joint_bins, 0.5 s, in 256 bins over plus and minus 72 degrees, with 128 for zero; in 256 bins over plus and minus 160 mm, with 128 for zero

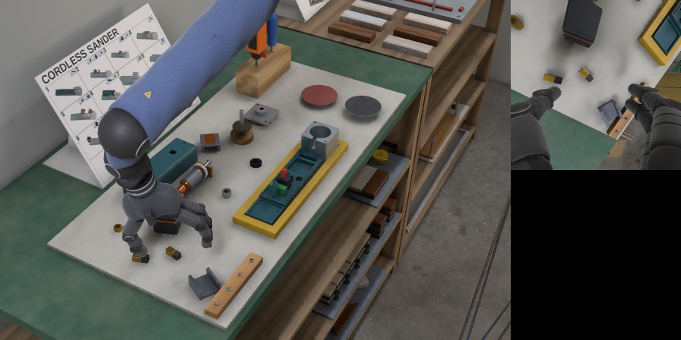R joints 86 -14 -130 48 -74 28 -42, 815 132 82, -21 -20 -96, -94 -23 25, 116, tips 0 -73 177, 15 65 178, -15 65 178. Torso joints 926. Base. Camera 438 1167 1158, 15 -76 -63, -98 -19 0

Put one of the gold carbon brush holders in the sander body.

131 125 124 146 130 100 97 132 128 139 128 128 113 123 128 113 123 129 128 128 128
